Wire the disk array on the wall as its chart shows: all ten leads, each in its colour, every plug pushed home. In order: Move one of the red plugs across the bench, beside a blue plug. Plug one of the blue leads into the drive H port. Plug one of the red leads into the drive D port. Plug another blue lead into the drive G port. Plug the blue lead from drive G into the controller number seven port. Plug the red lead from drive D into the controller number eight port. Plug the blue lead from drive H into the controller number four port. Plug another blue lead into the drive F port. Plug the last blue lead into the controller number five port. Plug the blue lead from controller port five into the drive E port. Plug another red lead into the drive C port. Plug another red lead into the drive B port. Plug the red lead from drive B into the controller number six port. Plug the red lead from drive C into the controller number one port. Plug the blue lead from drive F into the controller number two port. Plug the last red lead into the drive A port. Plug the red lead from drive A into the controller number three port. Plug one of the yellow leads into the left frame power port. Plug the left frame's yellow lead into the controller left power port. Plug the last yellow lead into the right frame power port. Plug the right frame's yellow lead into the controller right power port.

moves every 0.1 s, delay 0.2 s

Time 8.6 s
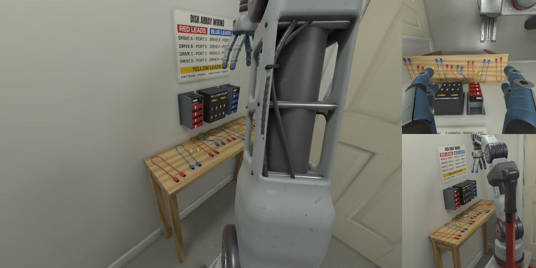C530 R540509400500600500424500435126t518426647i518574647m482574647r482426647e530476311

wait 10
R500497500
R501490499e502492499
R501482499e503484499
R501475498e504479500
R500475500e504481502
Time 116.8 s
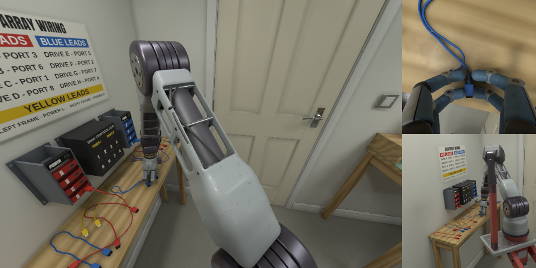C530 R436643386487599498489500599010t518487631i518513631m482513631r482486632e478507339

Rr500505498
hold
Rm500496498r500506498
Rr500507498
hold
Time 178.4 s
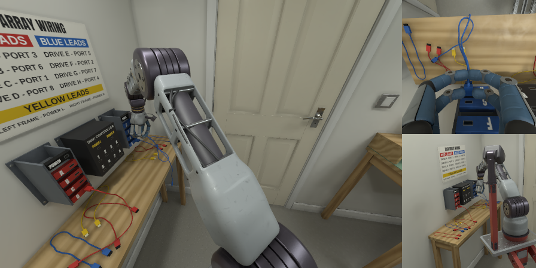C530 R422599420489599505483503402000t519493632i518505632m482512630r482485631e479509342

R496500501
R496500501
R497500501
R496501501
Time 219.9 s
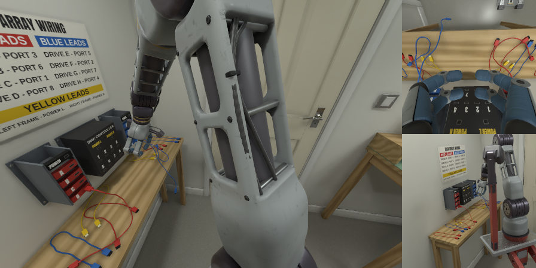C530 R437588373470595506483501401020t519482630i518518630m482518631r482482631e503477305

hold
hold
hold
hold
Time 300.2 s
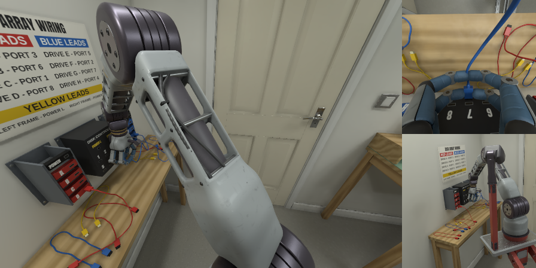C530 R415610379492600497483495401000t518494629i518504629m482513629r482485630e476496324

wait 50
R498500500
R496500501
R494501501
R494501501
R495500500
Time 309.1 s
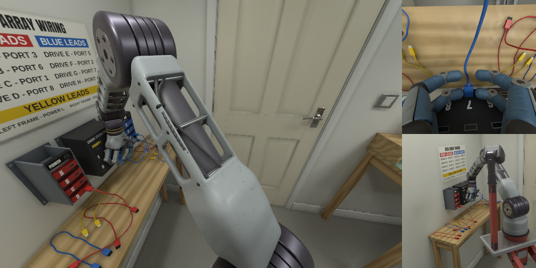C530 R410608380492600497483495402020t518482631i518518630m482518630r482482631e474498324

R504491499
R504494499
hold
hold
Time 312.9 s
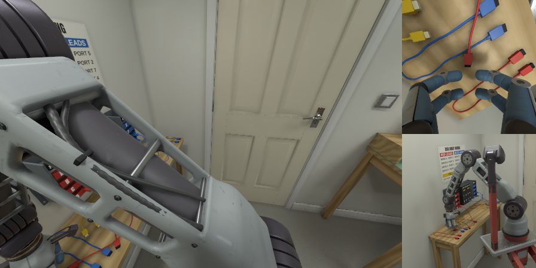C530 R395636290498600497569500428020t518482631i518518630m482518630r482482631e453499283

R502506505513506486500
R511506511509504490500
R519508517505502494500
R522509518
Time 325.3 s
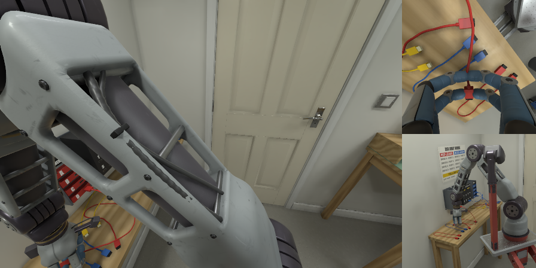C530 R411628299494600496556500417000t518493629i518504628m482514629r482486630e468488288

R529470537499512500500
R526470539500512500500
R522470541500512500500
R517471544499511500500
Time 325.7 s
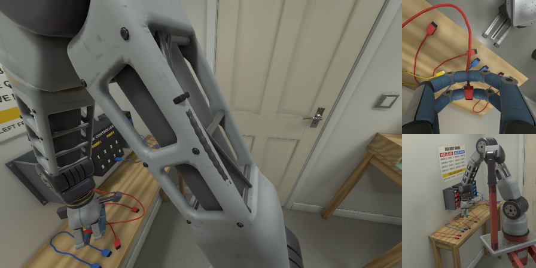C530 R423615314492600496540500408000t518493629i518504628m482514629r482486630e483480292

R512471545499511500500
R508473547500511500500
R506475548500511500500
R502479550499511500500
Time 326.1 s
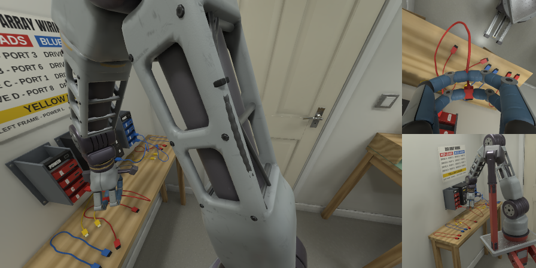C530 R429603332490599496524499403000t518493629i518504628m482514629r482486630e493477296

R497482551499511500500
R492487552499511501500
R490490553500511501500
R489496553500512501500
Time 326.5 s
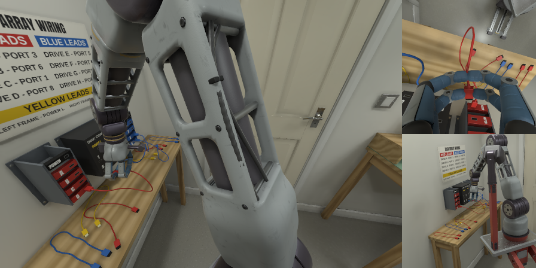C530 R428595353489599496509497400000t518493629i518504628m482514629r482486630e493479304

R488501552499512501500
R487509549499511501500
R487516545500511501500m500474482
R487523537500509501500
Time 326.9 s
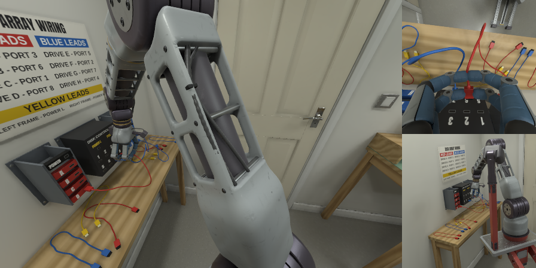C530 R424596375487599496492495400000t518493629i518504628m482514629r482486630e487486316

R488527528500506500500
R488527517500504500500
R490523509
R493515503
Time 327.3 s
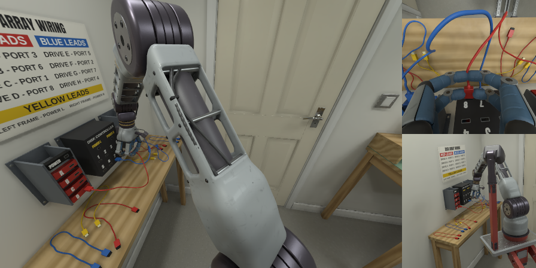C530 R419606387487599497483494402000t518493629i518504628m482513629r482485630e480496327

R495508501
R497502500
hold
hold
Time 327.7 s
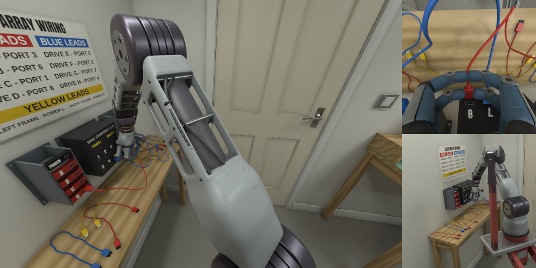C530 R416610388487599497482495402000t518493629i518504628m482513629r482485630e478499329

hold
hold
hold
hold
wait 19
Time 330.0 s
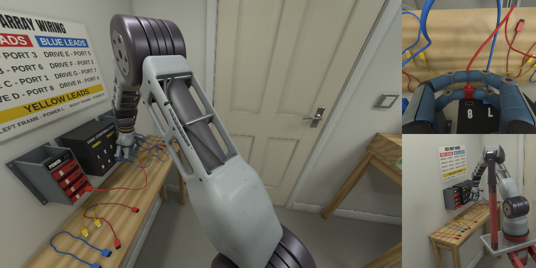C530 R416610388486599497482495402000t518494628i518504628m482513629r482485630e478499329

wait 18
R498500501
R496500501
R494501501
R494501501
R494502501
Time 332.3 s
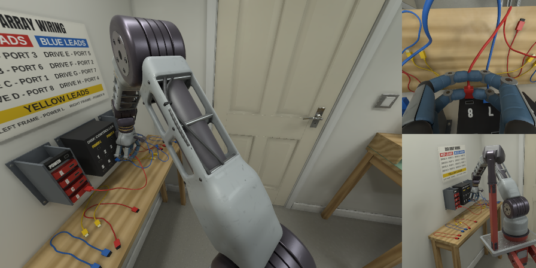C530 R415610388486599497482495402000t518494629i518503628m482513629r482485630e477499329

R495501500
R495501500
R496501500
R495501501
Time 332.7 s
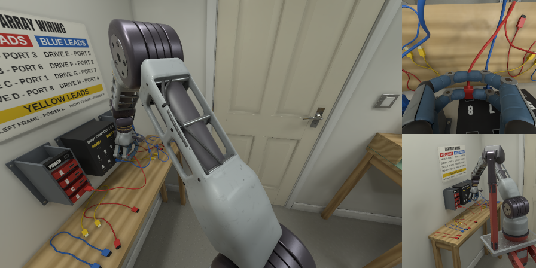C530 R413610389486599497482495402000t518494629i518503628m482513629r482485630e476500330

R494501501
R492501501
R491501501
R491501502
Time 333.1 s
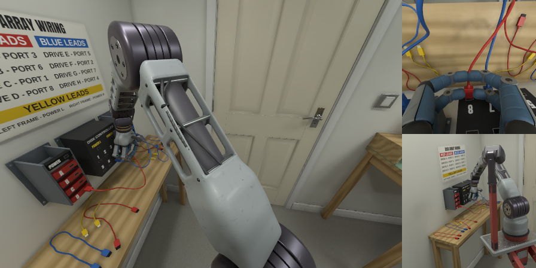C530 R412610389486599497482494402000t518494629i518503628m482513629r482485630e475501330

R491501502
R500501500500500500500
hold
hold
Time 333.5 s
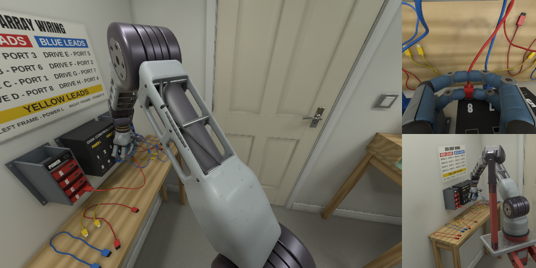C530 R412610389486599497482494402000t518494628i518503628m482513629r482485630e475501330

hold
hold
hold
hold
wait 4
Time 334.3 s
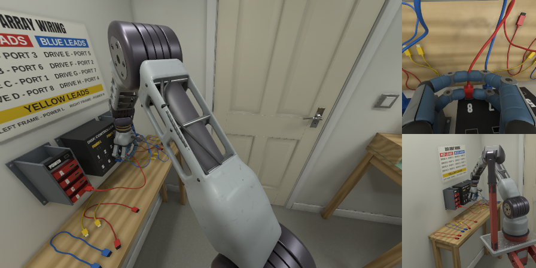C530 R412610389486599497482494402000t518494628i518503628m482513629r482486630e476501330

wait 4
R500501500
R502502500
R503502500501500499500
R504502499
R503502499
hold
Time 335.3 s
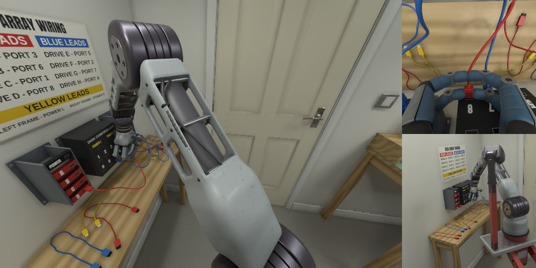C530 R413610389486599497482495402000t518494628i518503628m482513629r482486630e476500329

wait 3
Rr500527481
hold
hold
R500502500500499501500
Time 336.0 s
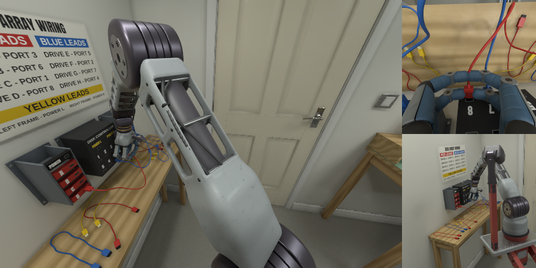C530 R414610389486599497482495402000t518494628i518503628m482513629r482485630e476500329

R500502500501499503500
R500502500501499504500
R498502500
R497502500
R496501500
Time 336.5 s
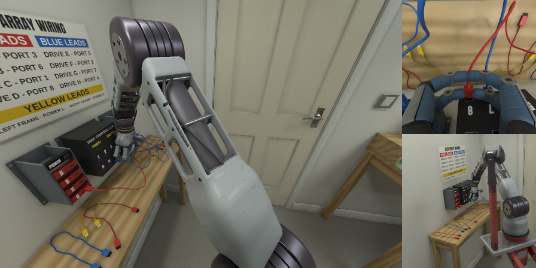C530 R413611389482598498483495402000t518494628i518503628m482513630r482485630e477499329

R495502500
R494502501
R494502501
R492502501
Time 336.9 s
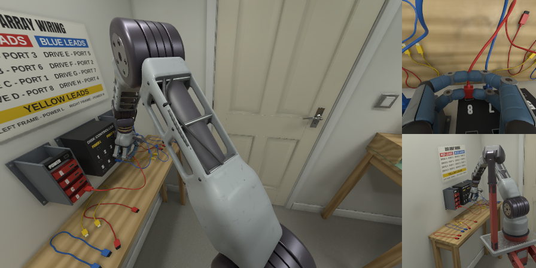C530 R412611389482598497483494402000t518494629i518503628m482513630r482485630e477500330

R491501501
R490501502
R500501500500500500500
R501501500
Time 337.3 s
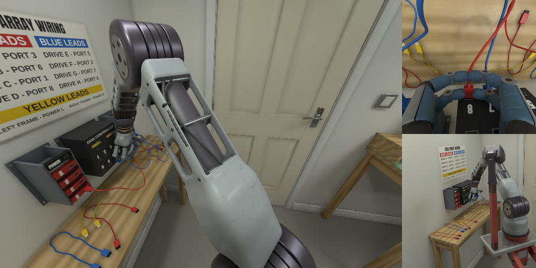C530 R412611389482598497483494402000t518494628i518504628m482513630r482485630e476500330

hold
hold
hold
hold
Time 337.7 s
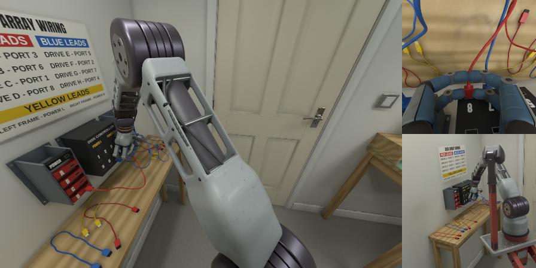C530 R412610389482598497483494402000t518494628i518504628m482513630r482485630e477500330

hold
R498502500499500499500
R497502500
R496502500499500500500
hold
R495502501
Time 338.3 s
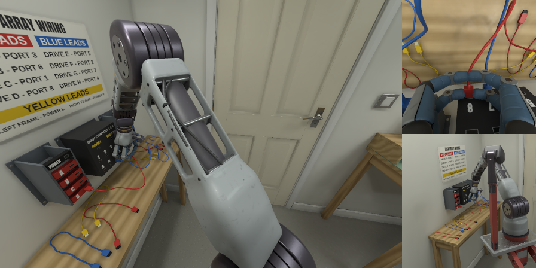C530 R412610389482598496483493402000t518494628i518504628m482513630r482485630e476500330

R494502501
R493502501
R492501501
hold
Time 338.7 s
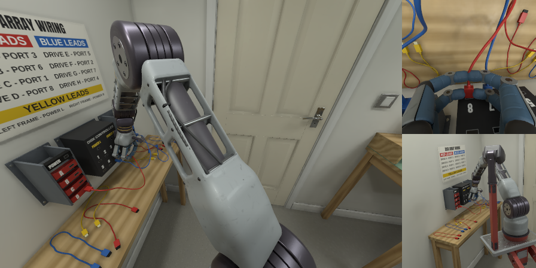C530 R411610389481598496484493402000t518494629i518503628m482513630r482485630e476500330

R492501501
hold
hold
R495502501
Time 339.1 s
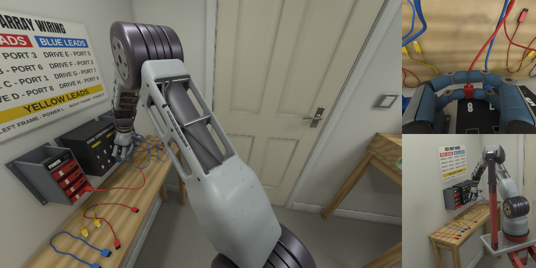C530 R411610389481598496484493402000t518494628i518503628m482513630r482485630e476501330

R496502500
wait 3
R494502501
R493502501
R492502501
R492502501
R492502501
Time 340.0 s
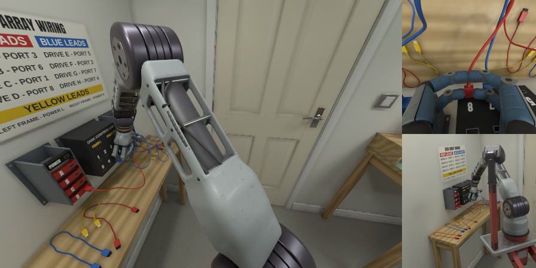C530 R411610389481598496484492402000t518494628i518503628m482513630r482485630e476501331

hold
R492502501
R493502501
R495502501
R497502500
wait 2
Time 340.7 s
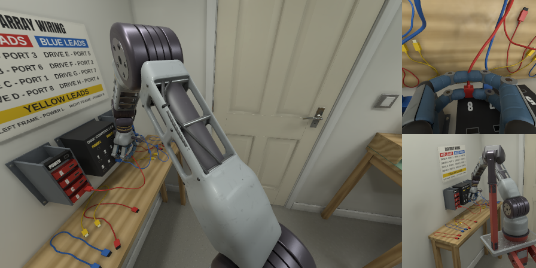C530 R411610389481598496484492402000t518494628i518503628m482513630r482485630e476501330

R500500500500500500500
hold
hold
hold
R500500500500500500500
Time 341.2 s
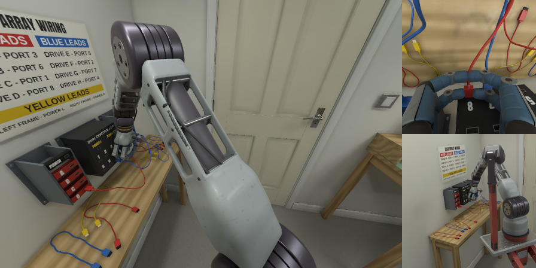C530 R411610389481598495483492402000t518494628i518503628m482513630r482485630e476501330

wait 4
Rt500511492i500483487m500478486r500523485
Rt500501498i500497496m500490494r500511493
Rt500492502i500510502m500501500r500500499
Rt500490502i500513502m500503500r500498500
